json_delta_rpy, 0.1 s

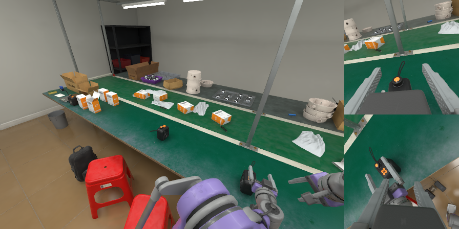R 469 310 274, 17 47 -87, 5 -88 -47, 46. L 472 463 174, 55 80 -22, 80 -59 -15, 76. Camera -24 89 769, 15 85 -51, 99 -17 0

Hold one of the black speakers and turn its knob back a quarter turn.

{"right": {"position": {"x": -1.6, "y": -13.4, "z": 0.2}, "rotation": {"roll": -1.3, "pitch": 0.2, "yaw": -0.1}}, "left": {"position": {"x": -2.6, "y": 1.1, "z": 0.0}, "rotation": {"roll": -3.8, "pitch": 1.6, "yaw": 0.3}, "grip": 1.00}}
